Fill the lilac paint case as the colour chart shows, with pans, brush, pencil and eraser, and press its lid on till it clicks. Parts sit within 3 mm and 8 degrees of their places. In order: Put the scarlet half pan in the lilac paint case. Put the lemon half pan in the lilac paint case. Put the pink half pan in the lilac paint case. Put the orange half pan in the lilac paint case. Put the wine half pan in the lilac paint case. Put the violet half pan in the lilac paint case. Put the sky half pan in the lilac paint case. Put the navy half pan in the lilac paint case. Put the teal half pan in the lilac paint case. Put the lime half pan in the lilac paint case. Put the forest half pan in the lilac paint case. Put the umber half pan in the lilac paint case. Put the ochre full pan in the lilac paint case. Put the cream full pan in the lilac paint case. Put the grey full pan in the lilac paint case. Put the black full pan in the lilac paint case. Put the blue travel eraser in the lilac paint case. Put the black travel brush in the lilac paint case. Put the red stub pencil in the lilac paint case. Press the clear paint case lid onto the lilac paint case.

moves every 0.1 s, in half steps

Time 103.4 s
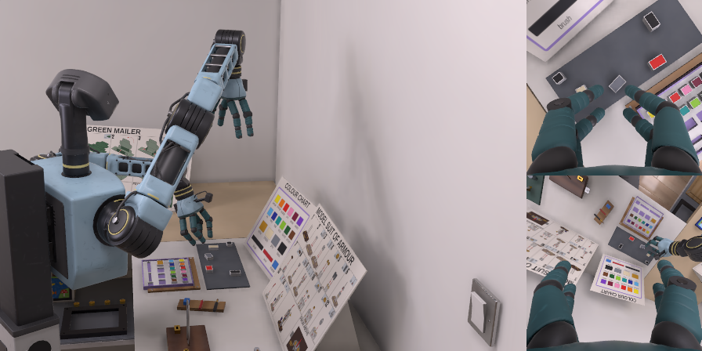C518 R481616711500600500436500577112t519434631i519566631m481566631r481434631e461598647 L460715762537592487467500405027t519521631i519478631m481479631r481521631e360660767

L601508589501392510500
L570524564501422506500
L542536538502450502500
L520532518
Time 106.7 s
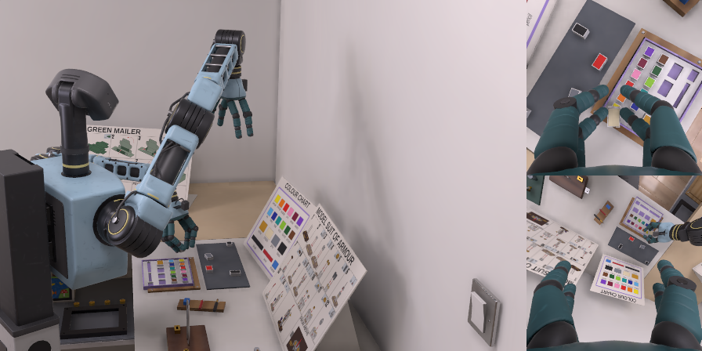C518 R480616711500600500436500577112t519434631i519566631m481566631r481434631e461598647 L444714739533589468421507440014t519515631i519485631m481483632r481516631e351660766

L395508383491612489500
L424524415491582495500m500504498
L451536446494552497500m500504498
L475534470r500496499
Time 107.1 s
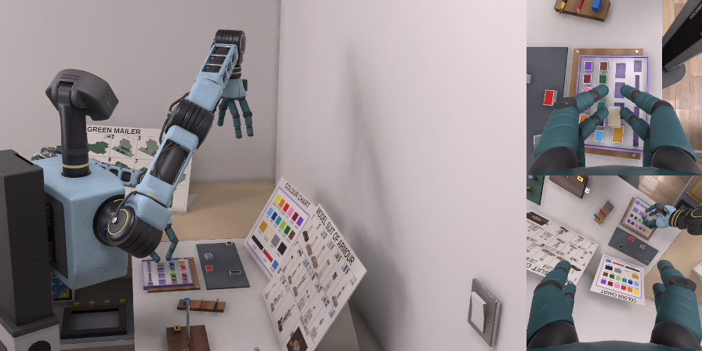C518 R481616711500600500436500577112t519434631i519566631m481566631r481434631e461598647 L432718726519587454403510478014t519515631i519485631m481484631r481516632e346661765

L489522485498512500500m500504498
Lr500496498
Lm500505498
Lm500505499
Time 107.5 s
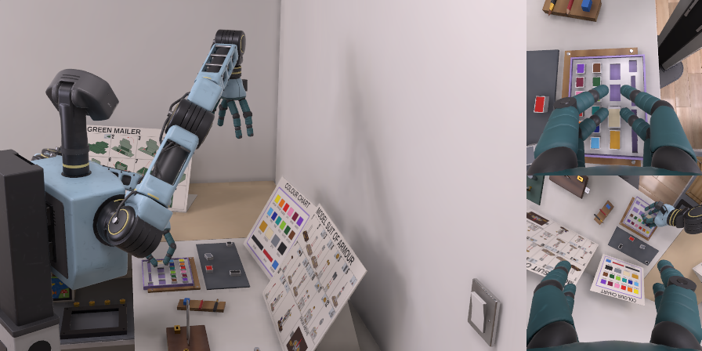C518 R481616711500600500436500577112t519434631i519566631m481566631r481434631e461598647 L431720725518586453402509481014t519515631i519485631m481484631r481516631e347662765

Lr500495499
hold
hold
L500506498r500495498
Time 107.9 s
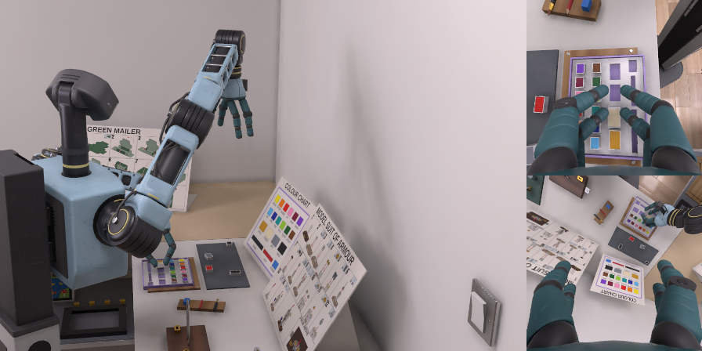C518 R481616711500600500436500577112t519434631i519566631m481566631r481434631e461598647 L431720725517586453402509481014t519515631i519485631m481484631r481516631e347662765

L502514498500502500500
L502518498r500494498
L500518498m500506498
L498512498
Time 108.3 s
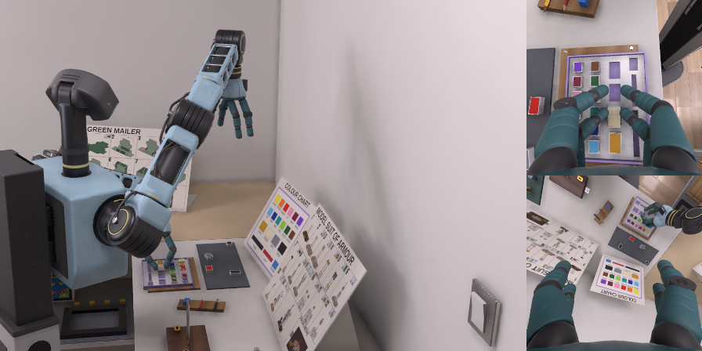C518 R481616711500600500436500577112t519434631i519566631m481566631r481434631e461598647 L431723725517586452402509482014t519515631i519485631m481484631r481516631e347663765

L496506498
L496500500
L496500500
hold
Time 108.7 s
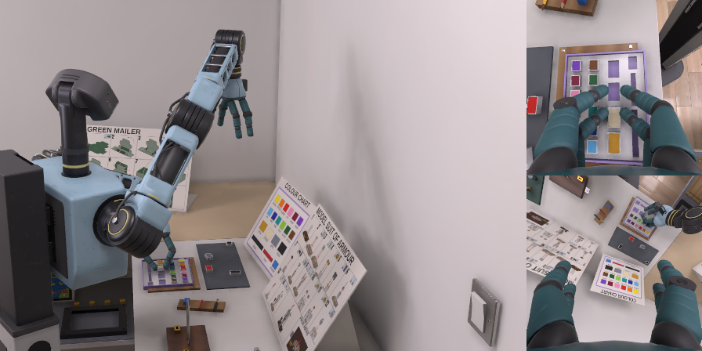C518 R481616711500600500436500577112t519434631i519566631m481566631r481434631e461598647 L430723726517586452402509482014t519515631i519485631m481484631r481515631e347663765

L498500500t500506500i500494500m500500498r500501498
Lm500498498r500502499
Lr500503499
Li500497500m500498499r500503500
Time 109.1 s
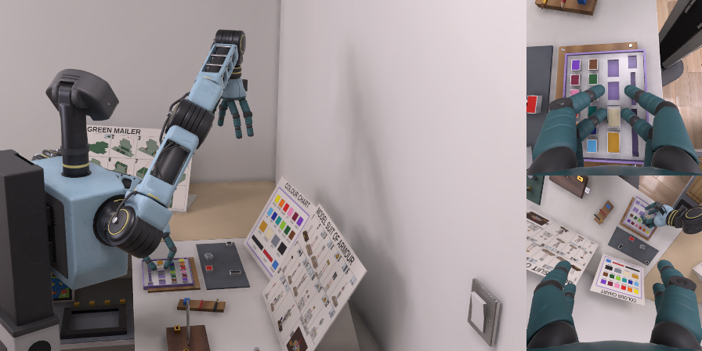C518 R481616711500600500436500577112t519434631i519566631m481566631r481434631e461598647 L430723726517586452402509482025t519521631i519480631m481482630r481518630e347663765

L500494498m500497501r500504501
L502476498m500497501
L510456503500498502500m500497501r500503501
L538448522504492504500m500498501
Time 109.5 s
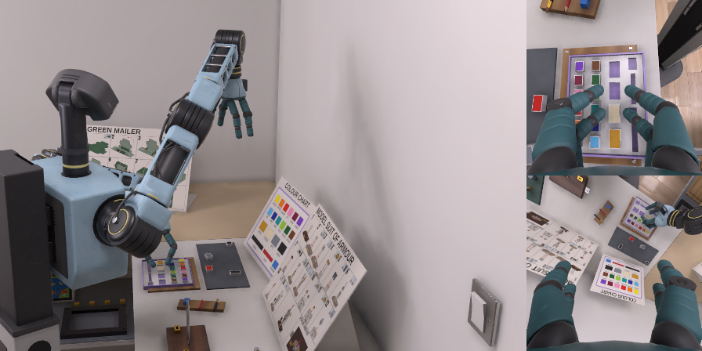C518 R481616711500600500436500577112t519434631i519566631m481566631r481434631e461598647 L431721726517586452402509482027t519521631i519478631m481480630r481521631e347662765

L573452547507486507500e567490512
L613468574511480511500
L641484593515476515500
L652496600516474517500
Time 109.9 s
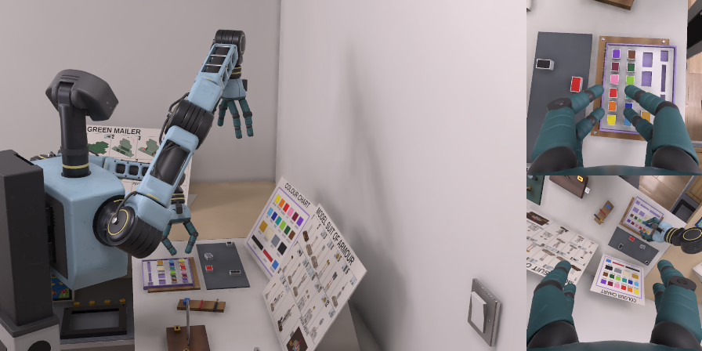C518 R481616711500600500436500577112t519434631i519566631m481566631r481434631e461598648 L447715738516590458404504472027t519521631i519478631m481478631r481522631e360661766

L648506596517474514500
L613522572513480511500
L573536545511486507500
L536534523
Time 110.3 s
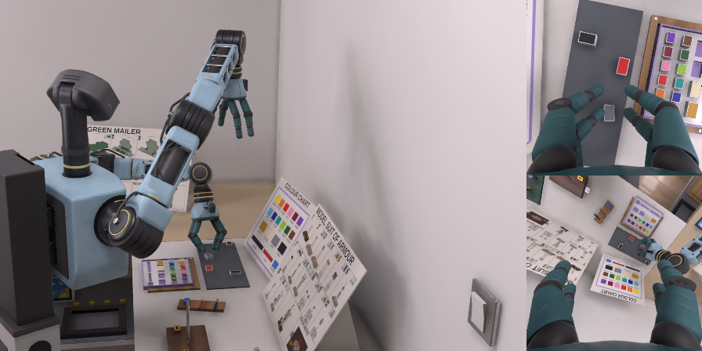C518 R481616711500600500436500577112t519434631i519566631m481566631r481434631e461598647 L464719749513593465407499463027t519521631i519478631m481478631r481522631e380662763

hold
hold
hold
L500502498
hold
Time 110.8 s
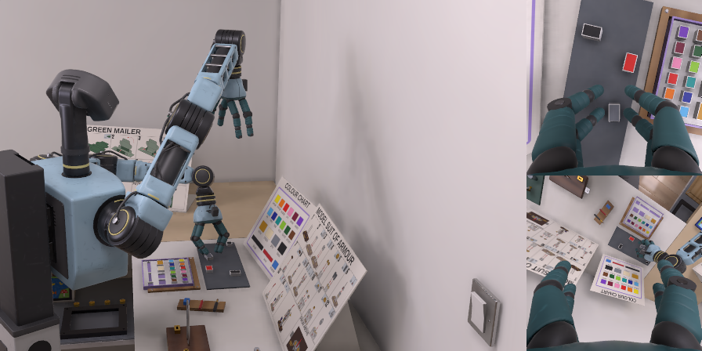C518 R481616711500600500436500577112t519434631i519566631m481566631r481434631e461598647 L465721750513593466408500462027t519521631i519478631m481478631r481522631e382663762

hold
hold
L500510496
L501520494502498500500e504502498
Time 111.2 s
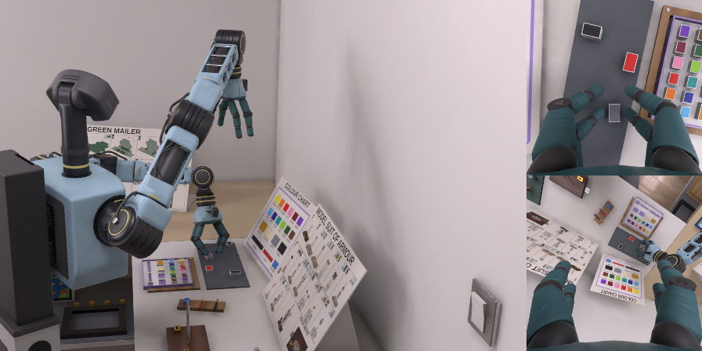C518 R481616711500600500436500577112t519434631i519566631m481566631r481434631e461598647 L466721750514593467408500462027t519521631i519478631m481478631r481522631e382663762

L501526494
L500524496t500495500i500505500m500505500r500495500
hold
Lt500495500i500505500m500505500r500495500
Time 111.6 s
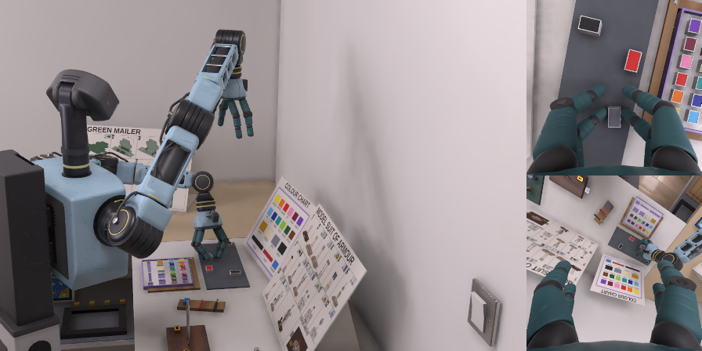C518 R481616711500600500436500577112t519434631i519566631m481566631r481434631e461598647 L466725750514593467408500461019t519517631i519482631m481482631r481518631e382664762

Lt500498499i500503499m500503499r500497499
Lt500495498i500508497m500509497r500491497
Lt500492497i500513495m500514495r500486495
Lt500491497i500513495m500515495r500485495
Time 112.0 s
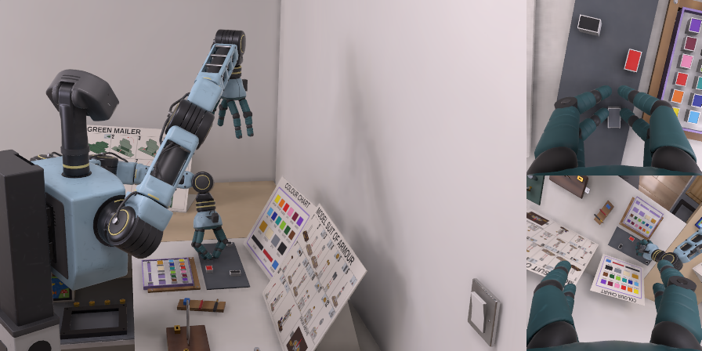C518 R481616711500600500436500577112t519434631i519566631m481566631r481434631e461598647 L466725750514594467408500461003t519510629i519491628m481485630r481516630e382664762

Lt500494498r500486495
L500496498t500506503i500491504m500500501r500499501
L500480498
L497462494m500500501
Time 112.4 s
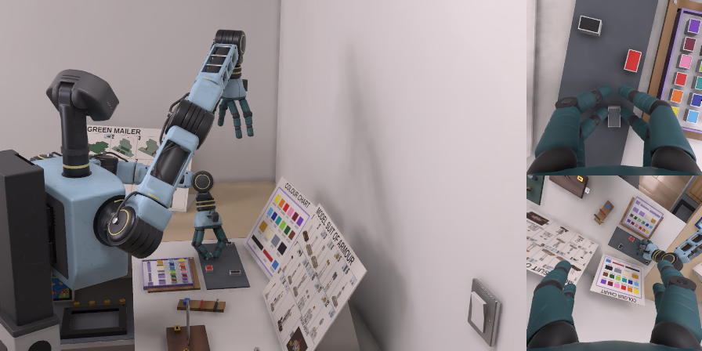C518 R481616711500600500436500577112t519434631i519566631m481566631r481434631e461598648 L466724750514594467408500461010t519514631i519487630m481484632r481517632e382664762

L484442479498502498500m500501500
L464434459495506494500
L431448430493512491500m500502499r500497499
L404468403491518489500e405496519
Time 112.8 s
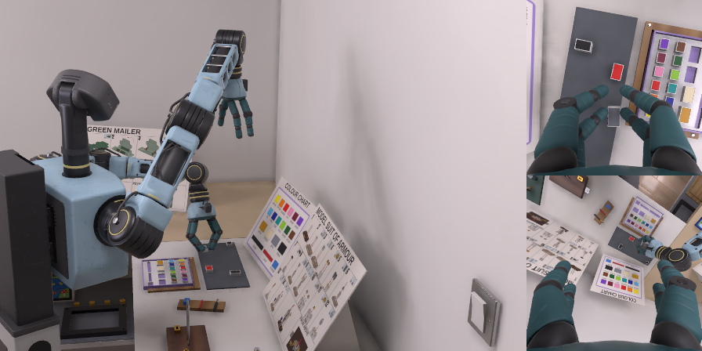C518 R481616711500600500436500577112t519434631i519566631m481566631r481434631e461598647 L460715744516592465407502464014t519515631i519485631m481483632r481516632e376662764

L382486381487522487500m500503499e391502514
L373494369485524487500e390500508
L375502371485524487500r500497499e398502502
L386510382485524489500e413504496
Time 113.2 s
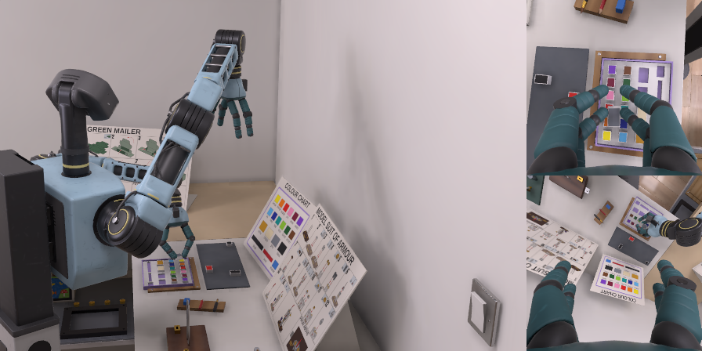C518 R480616711500600500436500577112t519434631i519566631m481566631r481434631e461598647 L442715725518589458404508475014t519515631i519485631m481483632r481516632e359662766

L415524412487518493500m500504499
L446536443
L473532470r500496499
Lm500504498r500496498
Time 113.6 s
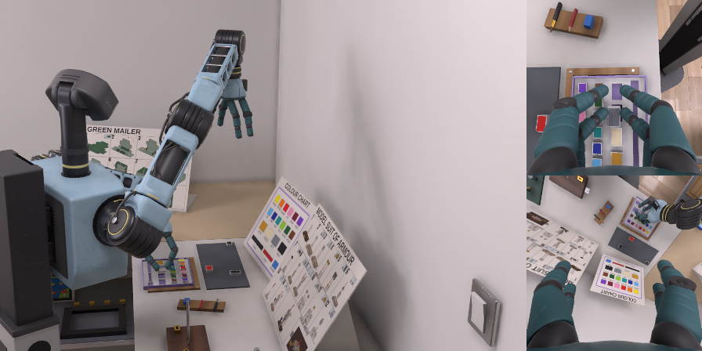C518 R481616711500600500436500577112t519434631i519566631m481566631r481434631e461598647 L433719716518586453402509480014t519515631i519485631m481484632r481516632e351663765

L495508492
L498502496500502500500m500505498
hold
hold
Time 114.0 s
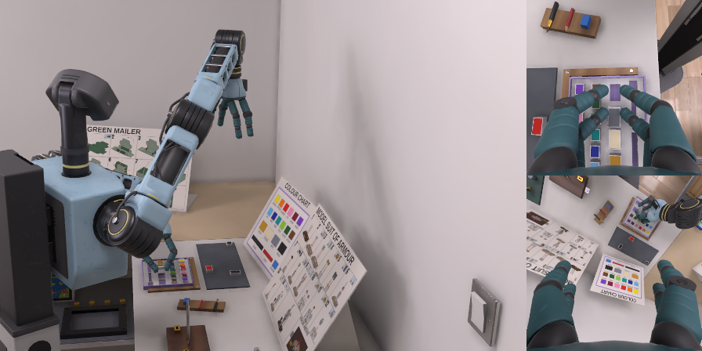C518 R481616711500600500436500577112t519434631i519566631m481566631r481434631e461598647 L433720716517586452402509481014t519515631i519485631m481484631r481516631e351663765

Lr500495499
hold
hold
L500506496m500505499
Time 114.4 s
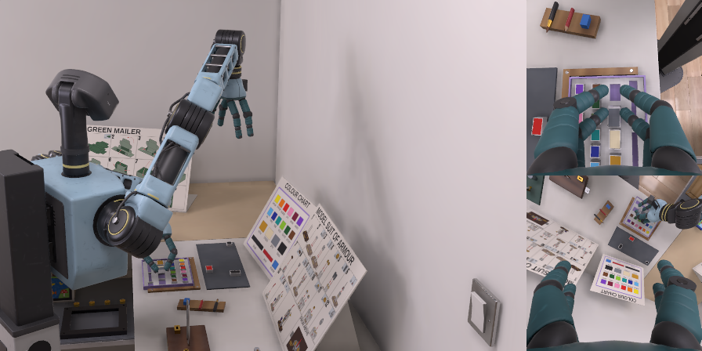C518 R481616711500600500436500577112t519434631i519566631m481566631r481434631e461598647 L433720716517586452402509481014t519515631i519485631m481484631r481516631e351663765

L500514496m500506499
L500518496500498500500
L500518498m500506498
L498512498r500494498
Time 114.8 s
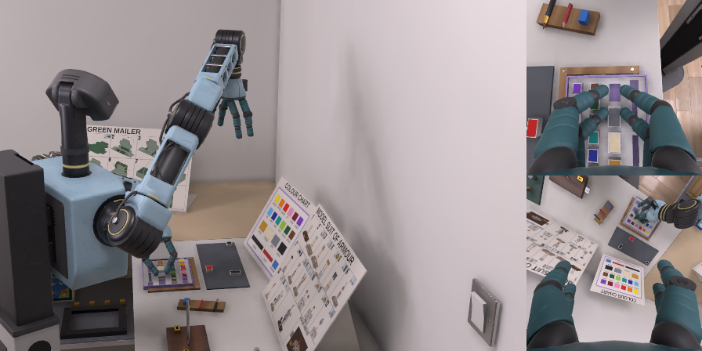C518 R481616711500600500436500577112t519434631i519566631m481566631r481434631e461598647 L433722716517586452402509481014t519515631i519485631m481485631r481516631e351664765

L496506498500500500500
L496502500
hold
L498500500r500494498
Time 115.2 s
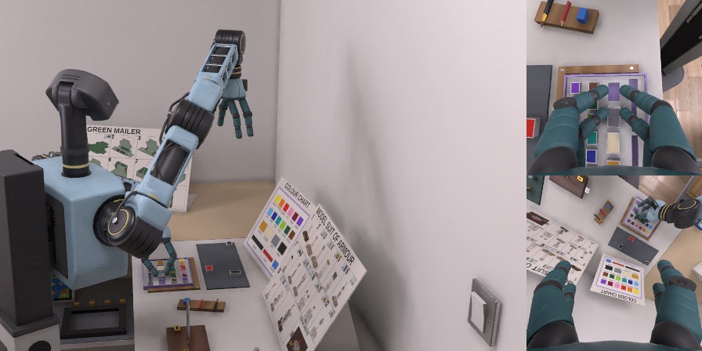C518 R481616711500600500436500577112t519434631i519566631m481566631r481434631e461598647 L432723716517586452402509481014t519515631i519485631m481484631r481515631e351664765

Lt500506500i500495500m500501498r500500499
Lt500507500i500494500m500499498r500502499
Lm500498498r500503499
Li500497500m500498499r500504499
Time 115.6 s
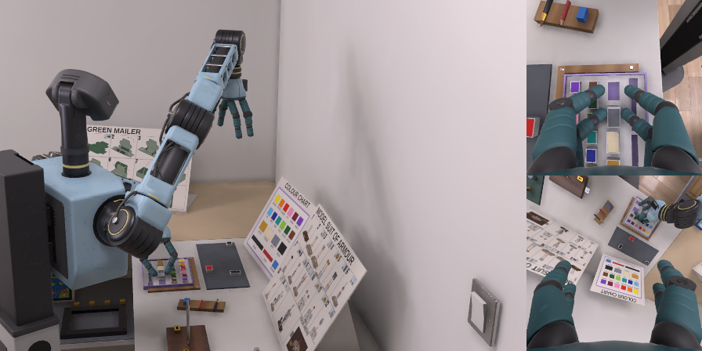C518 R481616711500600500436500577112t519434631i519566631m481566631r481434631e461598647 L432723716517586452402509481025t519521631i519480631m481482630r481517630e351664765

Lm500497500r500504500
L500498498m500497501r500503501
L500496498m500497501r500502501
L500478498m500498501r500502501
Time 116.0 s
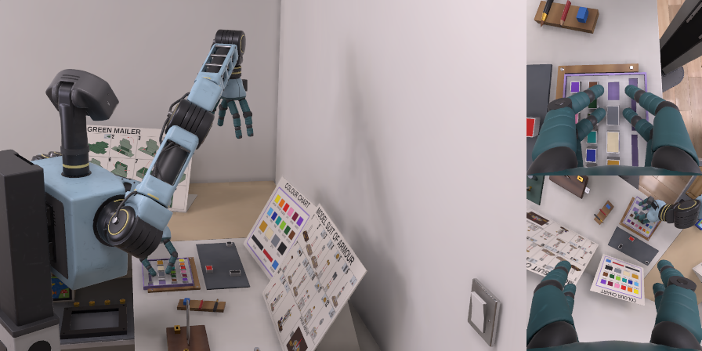C518 R481616711500600500436500577112t519434631i519566631m481566631r481434631e461598647 L432723716517586452402509481027t519522631i519479631m481479630r481521631e351664765

L504460500500506500500
L520450502502522502500
L541450508504544504500
L570464515509574505500
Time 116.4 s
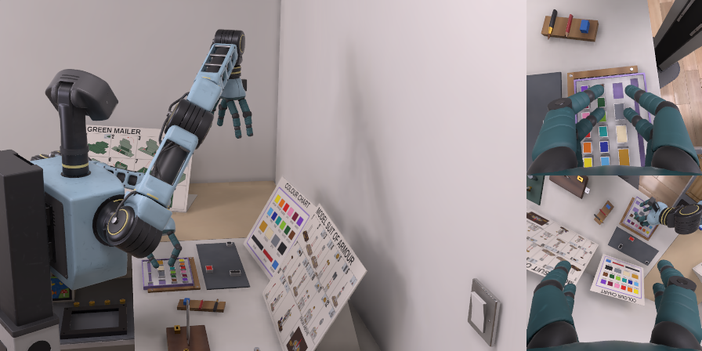C518 R480615711500600500436500577112t519434631i519566631m481566631r481434631e461598647 L435716717510587452401508493027t519522631i519479631m481479631r481522631e355663766

L590480522511600505500e677500485
L607490524514618503500e702492465
L615496527516628500500e709482440
L617498529518632498500e699478417
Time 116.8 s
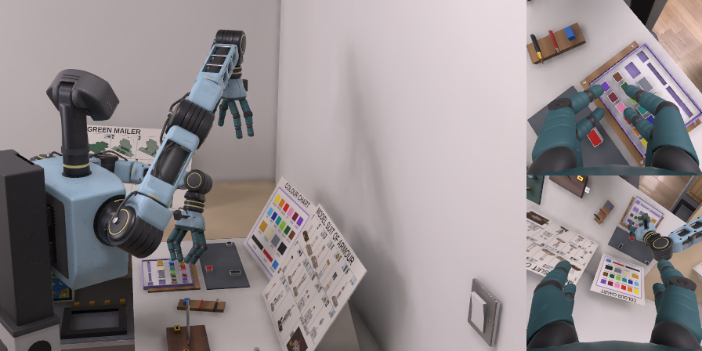C518 R481616711500600500436500577112t519434631i519566631m481566631r481434631e461598647 L451715722482590460414505552027t519522631i519478631m481479631r481522631e382663762

L615498529518632496500e685470398
L607502528516622495500e653468393
L593510527513608493500
L568524522511578493500
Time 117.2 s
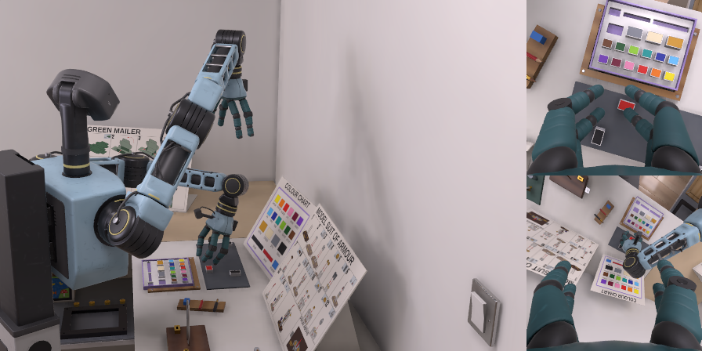C518 R481616711500600500436500577112t519434631i519566631m481566631r481434631e461598647 L467716727465592483462503592027t519522631i519478631m481479631r481522631e408659747

L542536514508550495500
L521534508506526495500
hold
hold
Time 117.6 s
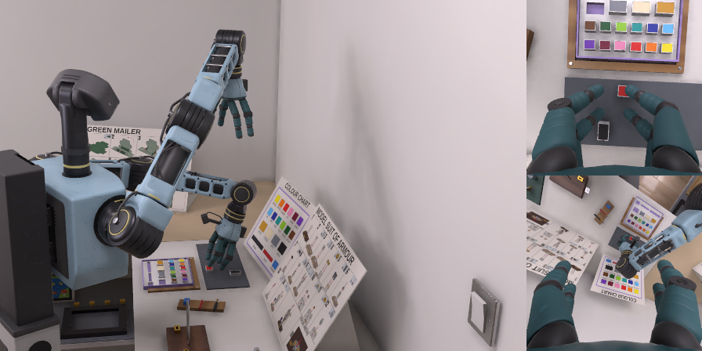C518 R481616711500600500436500577112t519434631i519566631m481566631r481434631e461598647 L471720729464593490476501597027t519522631i519478631m481479631r481522631e414659740

hold
L498500498
hold
hold
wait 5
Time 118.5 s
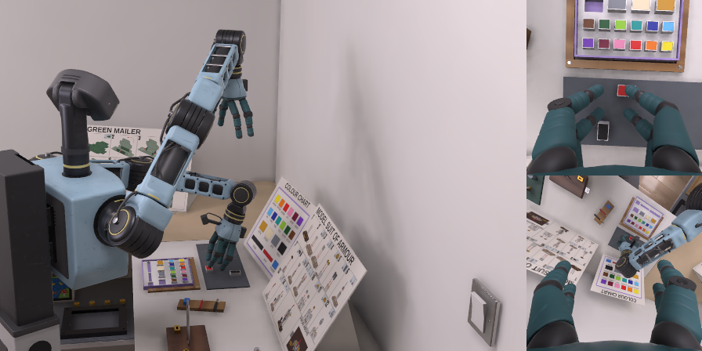C518 R481616711500600500436500577112t519434631i519566631m481566631r481434631e461598647 L471721729465593491477500597027t519522631i519478631m481479631r481522631e414659740

L502482498
L510468495502502498500
L535468491503506492500
L557484485503512488500
